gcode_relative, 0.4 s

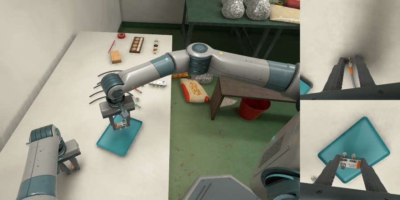R 641 185 876, 4 -2 -100, 48 88 0, 54. L 668 444 815, 0 0 -100, 34 94 0, 30. Camera 239 440 1584, 43 -49 -76, -75 -66 0

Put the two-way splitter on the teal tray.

T1 G91 G1 X0.2 Y0.1 Z-31.1 A0.0 B0.0 C0.0 S44.1
T2 G91 G1 X-0.3 Y0.2 Z59.7
